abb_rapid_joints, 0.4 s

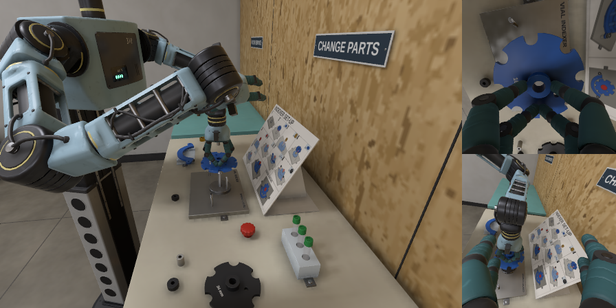R joints 36 43 -21 100 115 -80 17, 478 -117 1247, -1 93 -36, 96 12 27, 112, tips 19 -66 131, 19 66 131, -19 66 131, -19 -66 131. L joints 66 21 -90 100 -113 86 87, 397 15 997, 0 0 -100, 99 12 0, 27, tips 19 21 131, 19 -22 131, -19 -6 130, -19 6 130. Torso joints 870. Base. Camera 571 -699 1378, -16 88 -44, 98 17 -1
T_ROB_R: MoveAbsJ [35.9,43.4,-20.9,99.8,114.7,-79.6,16.7], vmax, fine, tool0;
T_ROB_R: g_MoveTo 111.7;
T_ROB_R: Set_thumb [18.6,-65.8,131.2];
T_ROB_R: Set_index [18.6,65.7,131.2];
T_ROB_R: Set_middle [-18.6,65.7,131.2];
T_ROB_R: Set_ring [-18.6,-65.7,131.2];
T_ROB_L: MoveAbsJ [66.4,21.2,-89.7,99.8,-113.1,85.6,86.6], vmax, fine, tool0;
T_ROB_L: g_MoveTo 27.3;
T_ROB_L: Set_thumb [18.6,21.4,130.9];
T_ROB_L: Set_index [18.6,-22.1,131.1];
T_ROB_L: Set_middle [-18.6,-5.6,129.9];
T_ROB_L: Set_ring [-18.6,5.7,129.9];
Set_torso [870.1];
Set_base [0.0,0.0,0.0];

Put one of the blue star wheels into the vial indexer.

T_ROB_L: MoveAbsJ [65.5,21.3,-90.5,99.2,-114.3,84.1,86.2], vmax, fine, tool0;
T_ROB_L: g_MoveTo 12.4;
T_ROB_L: Set_thumb [18.6,11.6,127.9];
T_ROB_L: Set_index [18.6,-7.1,126.0];
T_ROB_L: Set_middle [-18.6,6.3,123.9];
T_ROB_L: Set_ring [-18.6,-6.2,123.9];
Set_base [0.0,-0.1,0.0];
